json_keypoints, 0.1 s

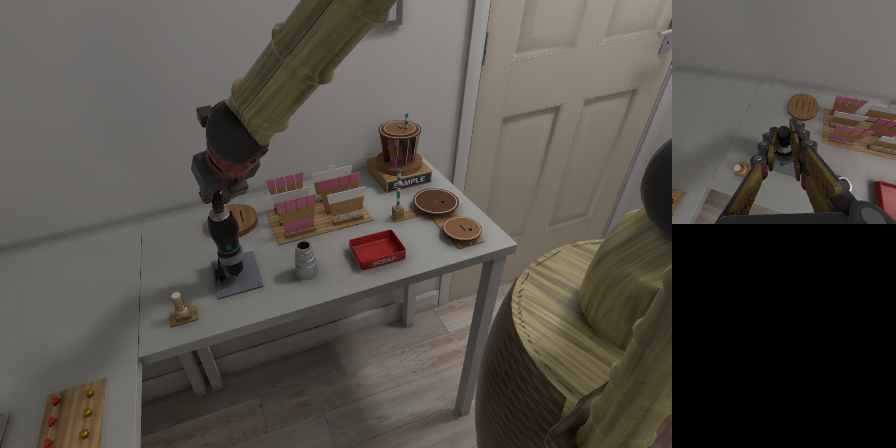R 636 340 237, 71 3 -70, 4 -100 1, 18. Base. Camera -70 489 667, 69 -39 -61, -53 -84 -6
{"arm": {"points": [550.4, 336.4, 321.0, 635.2, 358.8, 236.9, 636.9, 320.5, 237.1]}, "base": [0.0, 0.0, 0.000]}

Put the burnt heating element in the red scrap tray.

{"arm": {"points": [549.7, 336.4, 324.4, 635.0, 349.8, 240.5, 635.9, 329.5, 240.6]}, "base": [0.0, 0.1, 0.000]}
